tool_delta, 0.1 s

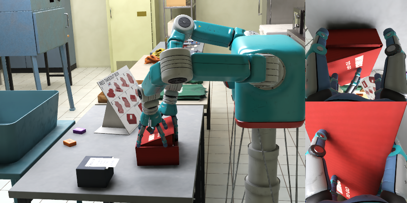R 23 613 1677, -21 98 1, 66 15 -74, 126, tips 0 -73 123, 72 0 123, 0 72 123, -73 0 123. L -27 579 1521, 2 94 35, -75 24 -62, 126, tips 0 72 124, 73 0 123, 0 -73 123, -73 0 123. Base. Camera 714, -1 28 96, 100 4 0

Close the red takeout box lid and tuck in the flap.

R503501506497503501491t500516504i495500502m500495502r518500506 L499502501500500500500t500500499i500500500m500500500r500500500
